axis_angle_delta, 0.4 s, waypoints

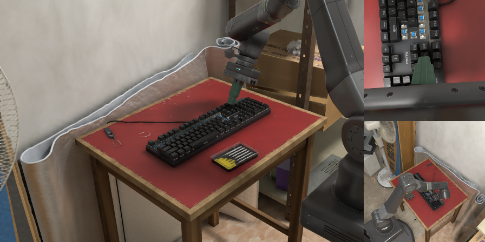R 563 -80 55, 3 48 -87, 100 -5 0, 0. Base. Camera -246 918 710, 63 -60 -49, -71 -71 -5

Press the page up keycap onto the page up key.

position: 0.0 0.0 -0.7; rotation: -0.21 -0.96 -0.20 0.1
base: 0.0 0.0 0.0
